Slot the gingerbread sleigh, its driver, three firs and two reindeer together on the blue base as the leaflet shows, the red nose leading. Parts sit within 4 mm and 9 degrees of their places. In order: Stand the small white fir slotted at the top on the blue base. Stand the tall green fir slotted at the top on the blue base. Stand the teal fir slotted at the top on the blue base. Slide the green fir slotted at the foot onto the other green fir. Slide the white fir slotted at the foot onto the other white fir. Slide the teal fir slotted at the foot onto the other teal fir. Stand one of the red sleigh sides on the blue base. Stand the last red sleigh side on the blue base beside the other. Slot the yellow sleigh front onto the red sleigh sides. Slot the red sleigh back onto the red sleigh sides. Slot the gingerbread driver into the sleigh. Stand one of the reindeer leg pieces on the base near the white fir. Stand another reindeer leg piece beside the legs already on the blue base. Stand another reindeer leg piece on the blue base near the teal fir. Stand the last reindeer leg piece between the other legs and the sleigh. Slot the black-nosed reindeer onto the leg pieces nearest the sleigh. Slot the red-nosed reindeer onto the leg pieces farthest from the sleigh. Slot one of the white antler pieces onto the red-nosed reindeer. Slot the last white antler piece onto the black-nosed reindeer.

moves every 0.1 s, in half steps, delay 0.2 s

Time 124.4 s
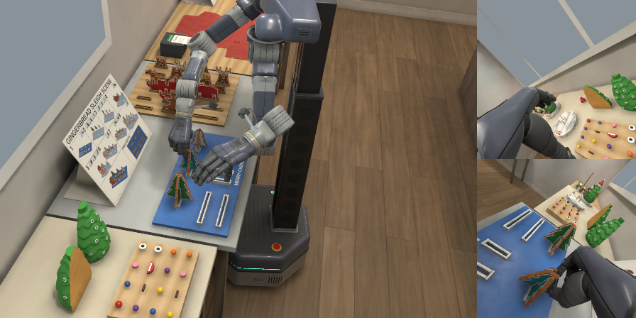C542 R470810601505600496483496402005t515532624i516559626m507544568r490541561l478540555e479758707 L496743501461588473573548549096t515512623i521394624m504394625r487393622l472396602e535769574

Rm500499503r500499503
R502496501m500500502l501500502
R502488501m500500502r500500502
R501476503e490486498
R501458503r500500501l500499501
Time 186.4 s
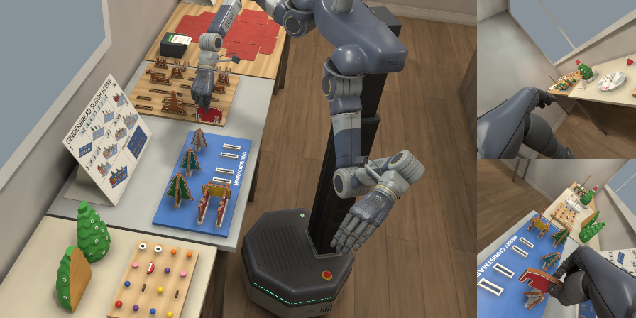C542 R487782627502600498480499402000t515536624i516554626m507544569r490542561l478540555e509697724 L580743450468588465560548564096t515512623i521394624m504394625r487393622l472396602e603768530

R509498393e456478391
R509498393e464484391
R508498395497502501500e474490394
R508498395e481500397
R508498395498502499500e487508398
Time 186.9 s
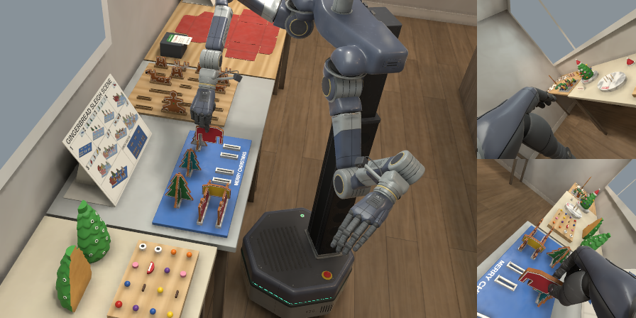C542 R489782600503600498479499402000t515536624i516554626m507544569r490542561l478540555e497692694 L580743450468588465560548564096t515512623i521394624m504394625r487393622l472396602e603769530

R508498395e493518400
R508498395e500522405
R509498393e505526407
R511498394497502501500e511532409
R508500395e518536408
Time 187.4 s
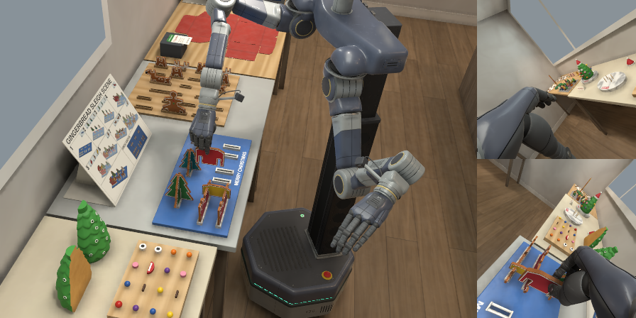C542 R491782570503600498478499402000t515536624i516554626m507544569r490542561l478540555e496697667 L580743450468588465560548564096t515512623i521394624m504394625r487393622l472396602e603769530

R507504397t502506499m500500499r500500499e525542411
R507510403498500499500e531550413
R507518414
R506522442497502501500
R505524472
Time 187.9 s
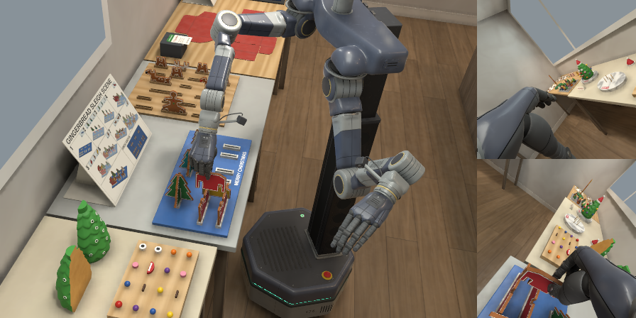C542 R492784542504600497478498403000t515536625i516554626m507544568r490541560l478540555e503709643 L580743450468588465560548564096t515512623i521394624m504394625r487393622l472396602e603769530

R499514493
R499504502
hold
hold
hold
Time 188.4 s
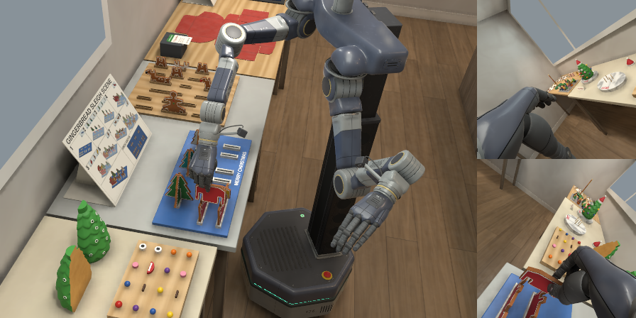C542 R493788538504600496477497403000t515536625i516554626m507544568r490541560l478540555e506713639 L580743450467588465560548564096t515512623i521394624m504394625r487393622l472396602e603769530

hold
hold
R502496505
hold
hold
R503498503
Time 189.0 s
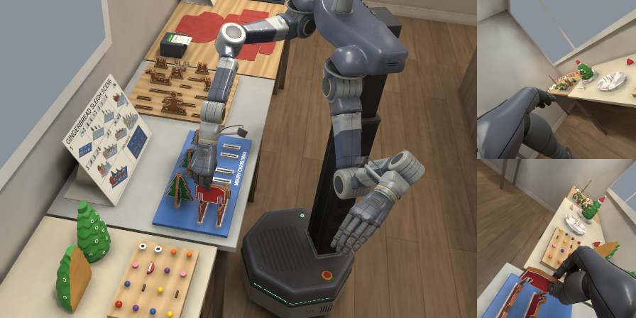C542 R493788538504600496477497403000t515536625i516554626m507544568r490541560l478540555e505713640 L580743450467588465560548564096t515512623i521394624m504394625r487393622l472396602e603769530

hold
R503500503
R502502501503498499500
R502506501503496499500
R504506502503496499500
R503512503503496499500
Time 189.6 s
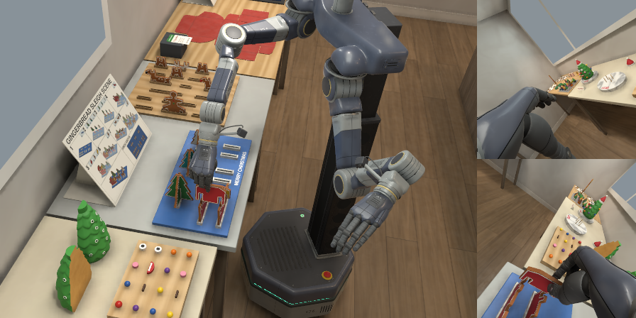C542 R493789538504600497478498402000t515536625i516554626m507544568r490541560l478540555e506714639 L580743450467588465560548564096t515512623i521394624m504394625r487393622l472396602e603769530

R503520503
R501528503
R501534503
R503534503
R503530503
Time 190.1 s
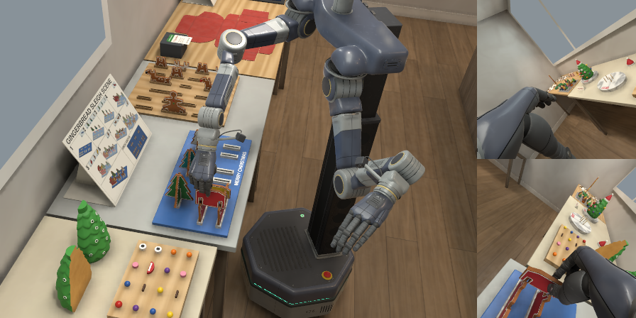C542 R493795538505600499480500402000t515536625i516554626m507544568r490541560l478540555e507720638 L580743450467588465560548564096t515512623i521394624m504394625r487393622l472396602e603769530

R501518503e508510490
Rt500507498i501495499
hold
R503498503
hold
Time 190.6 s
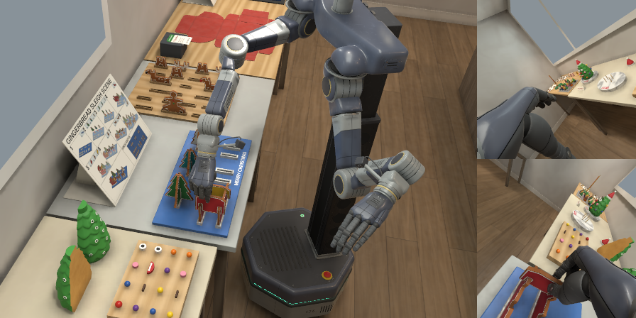C542 R493800538505600499480500402000t515537625i516555627m507544568r490541560l478540555e508722636 L580743450467588465560548564096t515512623i521394624m504394625r487393622l472396602e603769530

R501506503
R501520503
R503528503
R503528503
R501520503
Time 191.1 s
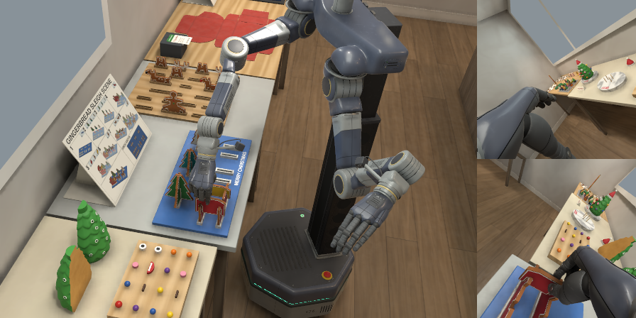C542 R493804538505600499480500402000t515537625i516555626m507544568r490541560l478540555e510725636 L580743450467588465560548564096t515512623i521394624m504394625r487393622l472396602e603769530

hold
hold
hold
hold
Rt500503499i500497499
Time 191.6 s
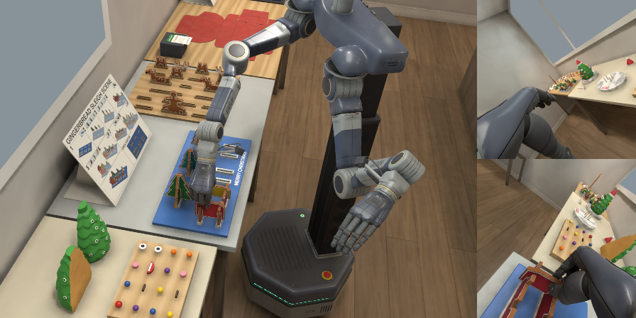C542 R493807538505600499480500402000t515537625i516554626m507544568r490541560l478540555e511727635 L580743450467588465560548564096t515512623i521394624m504394625r487393622l472396602e603769530

Rt500499500i500501500
Rt500499500i500502500
Rt500498500i500504501
Rt500497500i499506501
Rt500493500i498513500m500500502r500500501l500500501
Rt500492500i498516500m500500504r500500502l500499502
Rt501497499i499511499m500500505r500500503l501498503
